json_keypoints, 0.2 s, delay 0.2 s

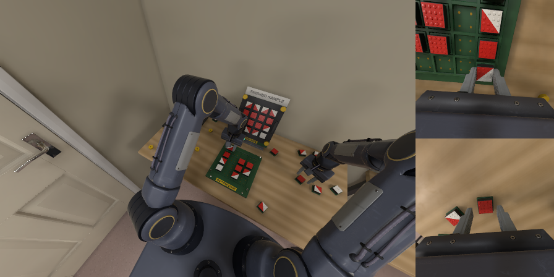R 471 -308 868, 0 0 -100, 59 81 0, 46. L 506 74 865, -1 0 -100, 13 99 0, 31. Base. Camera 43 26 1546, 56 22 -80, 37 -93 0
{"right": {"points": [471.5, -307.4, 988.2, 451.6, -334.3, 868.3, 490.6, -280.7, 868.1]}, "left": {"points": [506.9, 73.7, 984.9, 509.6, 99.0, 864.8, 502.9, 48.2, 864.9]}, "base": [0.0, 0.0, 0.000]}

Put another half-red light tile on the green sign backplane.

{"right": {"points": [471.6, -305.9, 988.3, 451.7, -332.8, 868.4, 490.7, -279.3, 868.2]}, "left": {"points": [506.0, 74.7, 985.5, 508.6, 98.5, 865.4, 502.2, 50.7, 865.5]}, "base": [0.1, 0.0, 0.000]}
